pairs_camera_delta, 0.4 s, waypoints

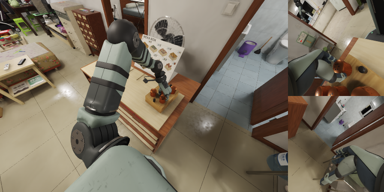R 536 339 152, 1 61 79, 71 -56 43, 81, tips 13 -10 103, 18 89 104, 3 90 105, -11 90 102. L 124 10 620, 2 61 79, -64 -61 48, 25, tips 13 -12 104, 12 -64 105, 5 -37 56, -8 -35 50. Base. Head 43 52. Camera 617, 0 -62 -79

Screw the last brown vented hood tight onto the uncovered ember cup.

R: position x=+0 y=+0 z=+0 rotation rx=+0.0 ry=+0.1 rz=+0.0 | L: position x=-2 y=+2 z=+0 rotation rx=+0.3 ry=+31.3 rz=+40.9 grip=-15 thumb thumb_x=+0 thumb_y=-6 thumb_z=-1 index index_x=+1 index_y=+6 index_z=-1 middle middle_x=+0 middle_y=+0 middle_z=+0 ring ring_x=+0 ring_y=+0 ring_z=+0 | base forward=+0 left=+0 turn_left=+0.0
